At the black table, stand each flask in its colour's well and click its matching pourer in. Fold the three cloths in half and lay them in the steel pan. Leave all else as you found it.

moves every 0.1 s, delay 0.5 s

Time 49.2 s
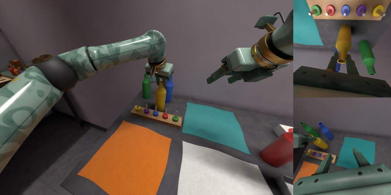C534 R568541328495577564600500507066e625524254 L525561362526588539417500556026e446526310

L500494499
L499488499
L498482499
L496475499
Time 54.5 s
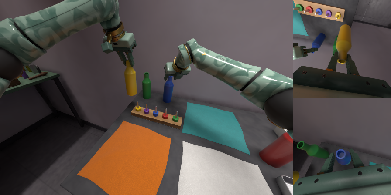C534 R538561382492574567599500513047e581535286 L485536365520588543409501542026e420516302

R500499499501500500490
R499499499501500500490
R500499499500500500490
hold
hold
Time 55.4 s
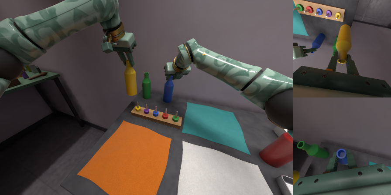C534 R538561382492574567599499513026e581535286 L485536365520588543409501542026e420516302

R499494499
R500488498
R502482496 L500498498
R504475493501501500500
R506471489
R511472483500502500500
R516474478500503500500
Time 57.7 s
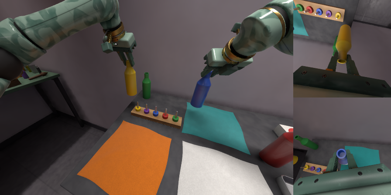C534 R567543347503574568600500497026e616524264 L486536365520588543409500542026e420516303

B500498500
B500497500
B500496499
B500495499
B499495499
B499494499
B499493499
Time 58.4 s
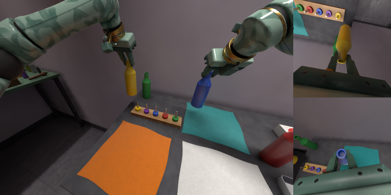C534 R567543347503574568600499497026e616524263 L486536365520588543409501542026e420516302

B499492499
B499491499
B500491498
B500491498
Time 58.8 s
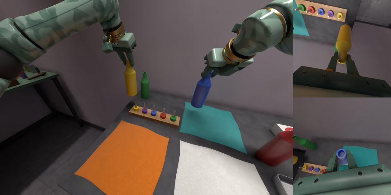C534 R567543347503574568600499497026e616524263 L486536365520588543409500542026e420516302

B499490498
B499489499
B499489499
B499489498
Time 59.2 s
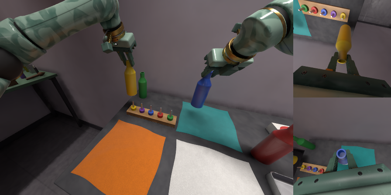C534 R567543347503574568600499497026e616524263 L486536365520588543409500542026e420516303

B499489498
B499489498
B499490498
B499490498
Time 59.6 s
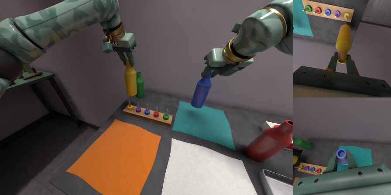C534 R567543347503574568600499497026e616524264 L486536365520588543409500542026e420516303

B499489498
B499490499
B499490499
B499491498
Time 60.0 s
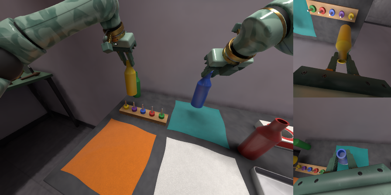C534 R567543347503574568600499497026e616524264 L486536365520588543409500542026e419516303

B499492498
B499492499
B500492499
B500493499
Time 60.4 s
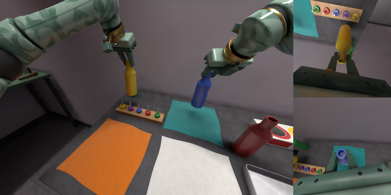C534 R567543347503574568600500497026e616524263 L485536365520588543409500542026e419516303

B499495499
B499496499
B500496499
B500497500
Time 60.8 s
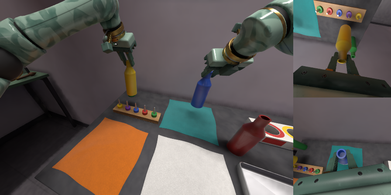C534 R567543347503574568600499497026e616524263 L486536365520588543409500542026e420516302

B500498500
hold
hold
hold
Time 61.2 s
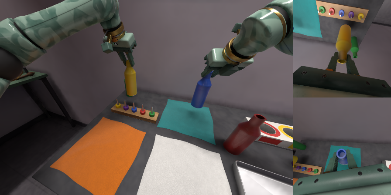C534 R567543347503574568600499497026e616524263 L486536365520588543409501542026e420516303

hold
hold
hold
hold
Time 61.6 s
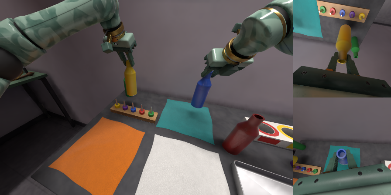C534 R567543347503574568600499497026e616524263 L486536365520588543409500542026e420516302

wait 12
B499496498
B497487492
B494475485
B490464479
B488456474
B488452472
B488453473
B488457475
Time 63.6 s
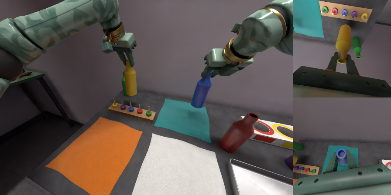C534 R567543347503574567600499496026e616524264 L486536365521588542409501542026e419516302

B490465479
B494475486
B498488493
B499492498
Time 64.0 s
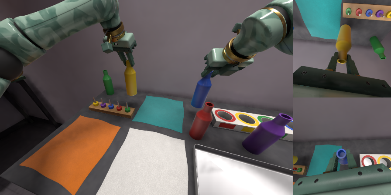C534 R567543347503574568600500497026e613524265 L486536365520588543409500542026e417516303

B500486500
B500476500
B500466500
B500456500
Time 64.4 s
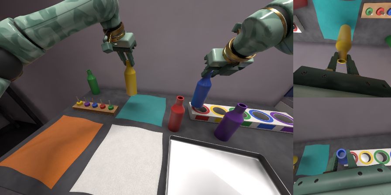C534 R567543347502573568600500497026e615524264 L485536365520588543409500542026e419516303

B500449500
B500443500
B500439500
B500437500
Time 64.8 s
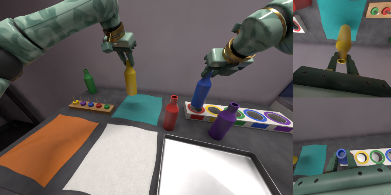C534 R567543347503574568600499496026e615524264 L486536365520588543409501542026e418516303

B500437499
B500439499
B500444500
B500450500
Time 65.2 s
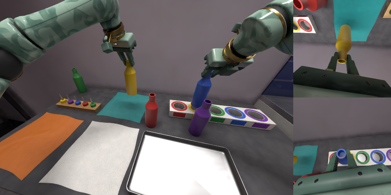C534 R567543347503574568600499497026e617524263 L486536365520588543409501542026e420516302

B500457500
B500466500
B500477499
B500488499
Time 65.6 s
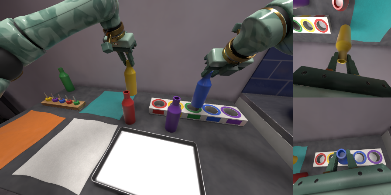C534 R567543347503574568600500497026e613524264 L485536365520588543409500542026e417516303

hold
hold
hold
hold
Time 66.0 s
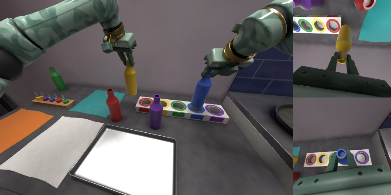C534 R567543347502574568600500497026e615524264 L485536365520588543409500542026e418516303

hold
hold
hold
R500499499 L504499498
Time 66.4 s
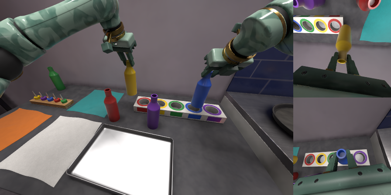C534 R567543347503574568600499497026e617524263 L486536365520588543409501542026e420516302

R500500500 L508500497
R500501502 L515502496500501500500
R500502504 L522503495500502500500
R500503505500501500500 L530504494501502500500
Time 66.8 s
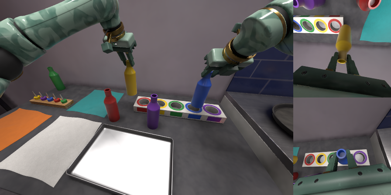C534 R567543347503574568600499497026e616524263 L486536365520588543409501542026e420516302

R500504505 L535505494501502500500
R500504504 L537506493500502500500
R500504503500500500500 L538507492500502500500
R500504502 L538507492501502500500
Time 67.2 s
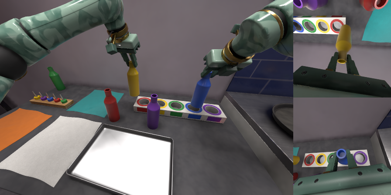C534 R567543348503574568600499497026e616524264 L489537364520588542410501543026e422516303

R500503501 L536506493501503500500
R500502499 L532506493
R500501498 L526507494
L518507496501501500500
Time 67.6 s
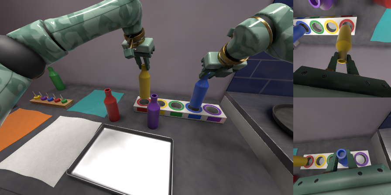C534 R567546350503574567600499496026e615525265 L505540362522588542411500545026e432516305

L511506497
R499498499 L505504497500501499500
L501501498
L499499499500500500500
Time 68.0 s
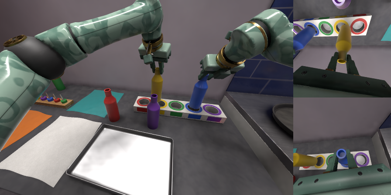C534 R567548351503574567600499496026e615526266 L520544359523588542412500548026e443517307

L499499499
hold
hold
R499499499 L499499499
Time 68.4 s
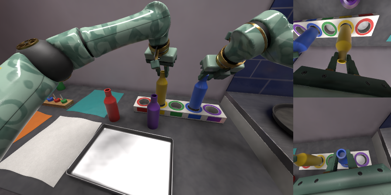C534 R567548351503574567600499496026e615527266 L525547358524588542413500549026e447518307

R500500499 L499500499
R500502499 L500502499
R500503499 L500503499
R500505499 L500505498
R500507499500500500500 L499506498
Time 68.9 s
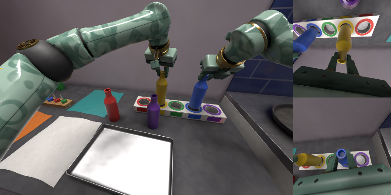C534 R567548351503574567600499496026e615527266 L524547358523588542413500549026e447518307

R500508499 L499508499
R500509499 L500509499
R500510499 L500511499
R500511498 L500511498
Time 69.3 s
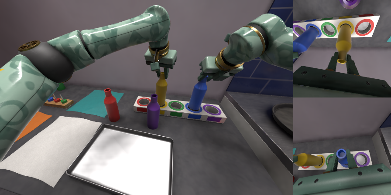C534 R567550351503574567600500496026e615527266 L524549358523588542413500549026e447519308

R499511498 L499510498
R499509499 L499509499
R499506499 L499507499
R500504499 L500504499
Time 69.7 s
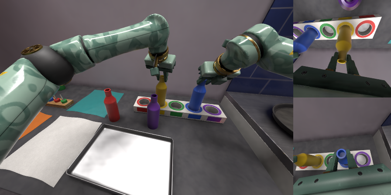C534 R567554351503574567600500496026e616529266 L524553358523588542413500549026e446521308

R500502499 L500501498
R500501498 L500500498
hold
R500501499
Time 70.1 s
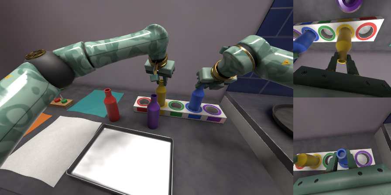C534 R567559351503574567600500496026e617532266 L524558358523588542413500549026e445524309

hold
hold
R500501500499501500524 L500501500499500500524
hold
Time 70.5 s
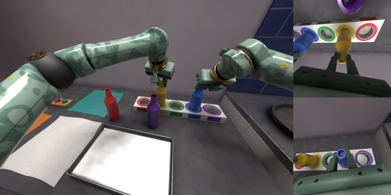C534 R567560351503574568600500496026e617533266 L524559358524588542413500549026e445525310

R500500500500500500500 L500501499
hold
hold
hold
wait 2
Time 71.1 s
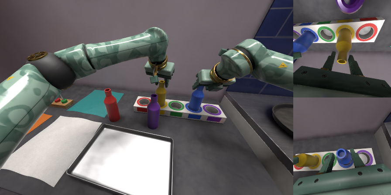C534 R567560351504574567600500495050e617533266 L524559358524588541413500549050e445525310

hold
L501499499
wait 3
R499497498 L499496499
R499493497500500500503 L499492498500500500503
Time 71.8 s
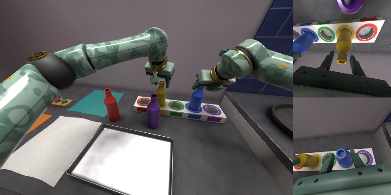C534 R568560351503574567600500495050e617533266 L524559358524588541413500549050e445525310

R500488495 L498486496
R499484494 L496481494
R497480492 L491478493500499500500
R495478491499499500500 L484478491500498500503
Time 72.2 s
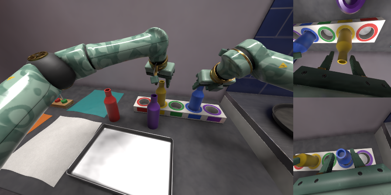C534 R568560351503574567600500495050e617533266 L525559358524588541413500549050e445525310

R489481489498498500500 L475482489499497501500
R482485487497497500504 L467487487497497501500
R473490486496496499500 L459493485497495501500
R466495484495495499500 L453497484497494501500
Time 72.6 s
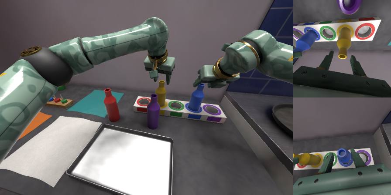C534 R567555350503574567600500495053e617531265 L523553357524588541413500549053e445522309

R462498483494495499500 L451499483496494501500
R461499483493495500500 L451500483496494502503
R461499483493494500500 L451500484496494502500
R461500482494494500503 L451499484496494502500
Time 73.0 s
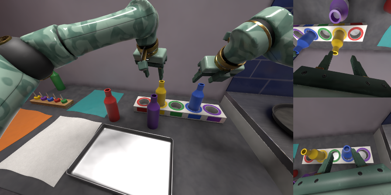C534 R562548345501576565600500499057e615526265 L512546352521589540411501545056e436517307

R460500482494494499500 L451499483496494502500
R460500483494494499500 L453499484496494502500
R461500483493494500500 L459499486496495501500
R463500483493494500500 L466500488497496501500
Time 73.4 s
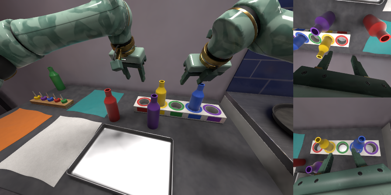C534 R546547338497582557600499506057e608521270 L491546345516591539407501537059e419515301

R468499485495495500500 L476500491498497501500
R473499487496496500500 L485500495498498501500
R482499491497497500500 L493499497
R489500494498498500500
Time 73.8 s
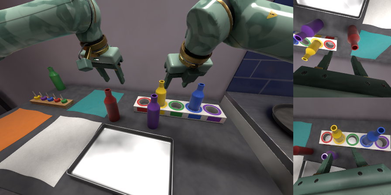C534 R529547331494587550599498515060e598517275 L471546339511593536404501529059e403516293

R494500497499499500500
hold
L500500500
hold
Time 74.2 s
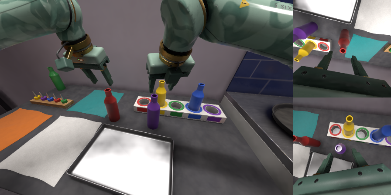C534 R516547325491590542598499522060e588515278 L462546336510594533403501525059e395517288

hold
hold
R501499500
hold
R501500499
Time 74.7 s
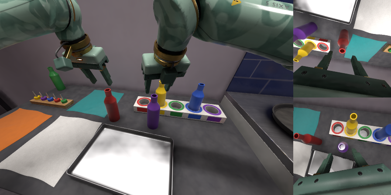C534 R514547324491591541597500523060e585514279 L462546336509594533403501525059e395517288

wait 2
R500499500
R500500500 L500501500
R500503501 L500503500
R499507502500500500497 L501507501500499500500
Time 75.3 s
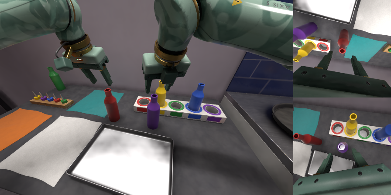C534 R514547324491591541597500523060e585514279 L462546336509594533403501525059e395517288

R498511504 L501511503
R498515506 L501515505500500500495
R498518508501500500497 L501519506
R498518508501499500493 L501520506501500501496
R498518507 L501518506
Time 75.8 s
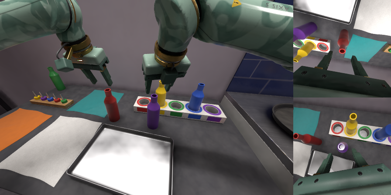C534 R514548325491591541597500523060e585515279 L462546336509594533403500525059e395518288

R498514506500500500497 L501515505500499500497
R498511504 L501512504
R499507503 L500508502
R500505502 L500504501
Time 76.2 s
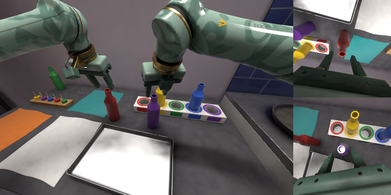C534 R513554327491591541597500523054e585518281 L463553338509594533403501525054e395521289

L501502500
hold
R500500499
hold
